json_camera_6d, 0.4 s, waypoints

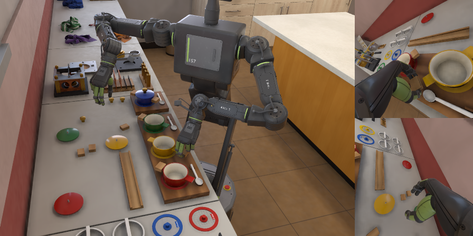R -310 -85 1361, -4 82 57, -38 51 -77, 52, tips 15 13 124, 24 80 125, 7 80 125, -10 40 66, -22 39 59. L 27 142 1335, -4 82 56, 49 -48 73, 34, tips 15 -22 124, 24 -71 126, 6 -71 125, -10 -43 56, -22 -42 51. Base. Camera 936, 4 -83 -56
{"right": {"position": [-0.310, -0.085, 1.361], "rotation": [0.924, 0.247, -0.293, -0.381, 0.511, -0.770], "gripper": 0.052, "thumb": [0.015, 0.013, 0.124], "index": [0.024, 0.080, 0.125], "middle": [0.007, 0.080, 0.125], "ring": [-0.010, 0.040, 0.066], "little": [-0.022, 0.039, 0.059]}, "left": {"position": [0.027, 0.142, 1.335], "rotation": [-0.870, -0.305, 0.388, 0.492, -0.477, 0.728], "gripper": 0.034, "thumb": [0.015, -0.022, 0.124], "index": [0.024, -0.071, 0.126], "middle": [0.006, -0.071, 0.125], "ring": [-0.010, -0.043, 0.056], "little": [-0.022, -0.042, 0.051]}, "base": [0.000, 0.000, 0.000]}

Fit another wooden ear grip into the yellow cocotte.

{"right": {"position": [-0.310, -0.084, 1.360], "rotation": [0.924, 0.247, -0.293, -0.381, 0.511, -0.770], "gripper": 0.052, "thumb": [0.015, 0.013, 0.124], "index": [0.024, 0.081, 0.125], "middle": [0.007, 0.081, 0.125], "ring": [-0.010, 0.040, 0.066], "little": [-0.021, 0.039, 0.058]}, "left": {"position": [0.027, 0.143, 1.338], "rotation": [-0.866, -0.310, 0.393, 0.499, -0.472, 0.727], "gripper": 0.019, "thumb": [0.016, -0.036, 0.121], "index": [0.023, -0.062, 0.124], "middle": [0.006, -0.063, 0.123], "ring": [-0.011, -0.044, 0.055], "little": [-0.021, -0.041, 0.052]}, "base": [0.000, 0.000, 0.000]}
